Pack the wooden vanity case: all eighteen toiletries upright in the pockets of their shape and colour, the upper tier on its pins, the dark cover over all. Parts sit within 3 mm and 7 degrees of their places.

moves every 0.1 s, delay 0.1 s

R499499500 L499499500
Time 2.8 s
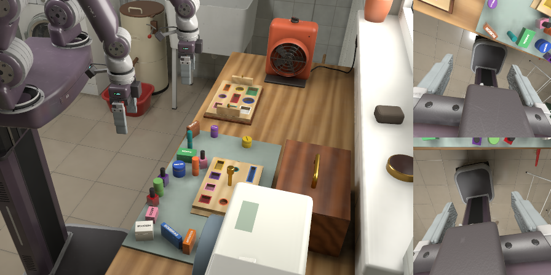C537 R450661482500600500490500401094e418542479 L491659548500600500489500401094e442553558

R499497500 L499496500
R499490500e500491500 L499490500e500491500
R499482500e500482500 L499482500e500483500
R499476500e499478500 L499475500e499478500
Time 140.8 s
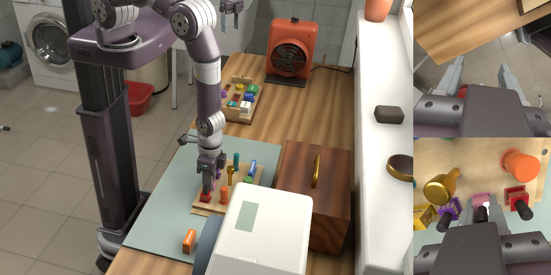C537 R508711472500600500472500404024e497586483 L531669674500600500420500439060e511547657

hold
hold
hold
R499498500
R499490500
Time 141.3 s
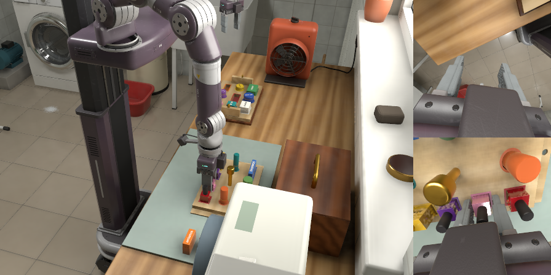C537 R508711472500600500472500404034e497586483 L531669674500600500420500439060e511547657

R499480499
R499469497500499499500
R499463492500497500500
R501469477500494500500
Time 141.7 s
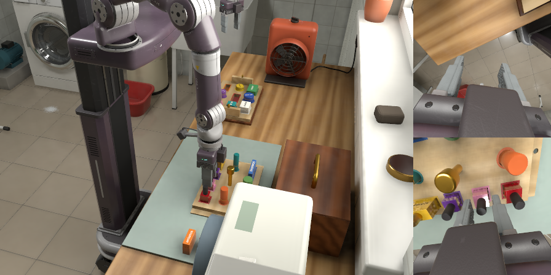C537 R508703472500600500473500404034e495579483 L531669674500600500420500439060e511547657

R502481461500490500500
R502490452500488500500
R501496450500488500503
R501500450500487500500
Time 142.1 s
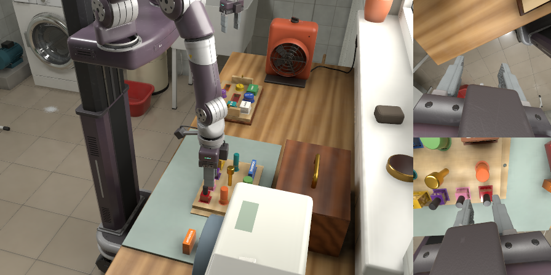C537 R508694458501600500486500401034e490573478 L531669674500600500420500439060e511547657

R501502451500487500500
R502504452499488500500
R502508453499488500500
R501514457499488500500
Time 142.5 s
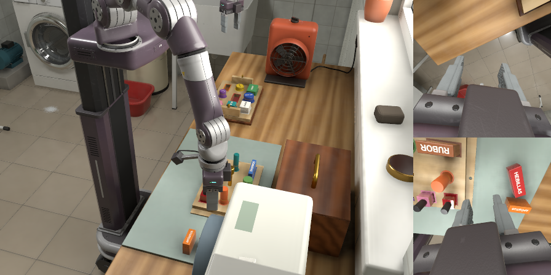C537 R509695436500600501504501400037e486581469 L531669674500600500421500439060e511547657

R501518463499490500500
R501520476498492499500
R500518489498494499500
R499511496
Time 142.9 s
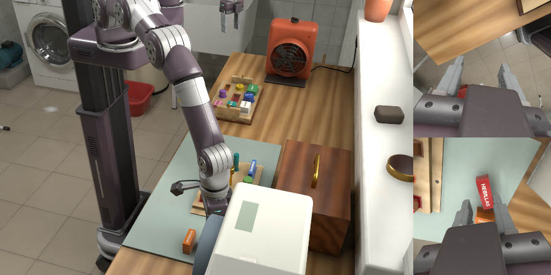C537 R509702421500600501520501402037e483597464 L531669674500600500420500439060e511547657

R499504500499499500500
hold
hold
R500499500
